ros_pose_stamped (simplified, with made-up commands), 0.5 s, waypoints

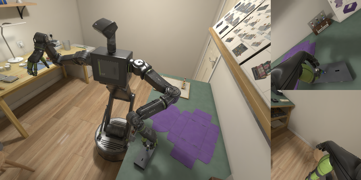R 257 -441 342, 0 0 -100, 100 0 0, 96, tips 15 -12 123, 21 106 124, 4 106 125, -13 107 122, -28 104 102. L 455 396 96, 1 1 -100, 4 -100 -1, 18, tips 15 -31 124, 24 -64 126, 6 -64 126, -10 -40 66, -21 -39 60. Base. Camera 904 384 835, -78 -16 -60, -25 97 6
right_pose: {position: {x: 0.2573, y: -0.4410, z: 0.3416}, orientation: {x: -0.707, y: -0.707, z: 0.000, w: 0.001}}
right_gripper: {position: 0.0960}
right_thumb: {thumb_x: 0.0149, thumb_y: -0.0120, thumb_z: 0.1231}
right_index: {index_x: 0.0211, index_y: 0.1057, index_z: 0.1242}
right_middle: {middle_x: 0.0039, middle_y: 0.1063, middle_z: 0.1253}
right_ring: {ring_x: -0.0125, ring_y: 0.1067, ring_z: 0.1216}
right_little: {little_x: -0.0282, little_y: 0.1044, little_z: 0.1022}
left_pose: {position: {x: 0.4554, y: 0.3958, z: 0.0956}, orientation: {x: -1.000, y: -0.021, z: -0.006, w: 0.006}}
left_gripper: {position: 0.0177}
left_thumb: {thumb_x: 0.0145, thumb_y: -0.0310, thumb_z: 0.1242}
left_index: {index_x: 0.0237, index_y: -0.0637, index_z: 0.1258}
left_middle: {middle_x: 0.0063, middle_y: -0.0638, middle_z: 0.1255}
left_ring: {ring_x: -0.0097, ring_y: -0.0404, ring_z: 0.0661}
left_little: {little_x: -0.0214, little_y: -0.0391, little_z: 0.0598}
base: {forward: 0.0000, left: 0.0000, turn_left: 0.000}

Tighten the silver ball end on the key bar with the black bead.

right_pose: {position: {x: 0.2560, y: -0.4405, z: 0.3418}, orientation: {x: -0.707, y: -0.707, z: 0.000, w: 0.001}}
left_pose: {position: {x: 0.4537, y: 0.3954, z: 0.0951}, orientation: {x: -1.000, y: -0.022, z: -0.002, w: 0.006}}
left_gripper: {position: 0.0112}
left_thumb: {thumb_x: 0.0145, thumb_y: -0.0350, thumb_z: 0.1242}
left_index: {index_x: 0.0237, index_y: -0.0576, index_z: 0.1258}
left_middle: {middle_x: 0.0063, middle_y: -0.0588, middle_z: 0.1255}
left_little: {little_x: -0.0216, little_y: -0.0393, little_z: 0.0594}
base: {forward: -0.0002, left: 0.0000, turn_left: 0.000}
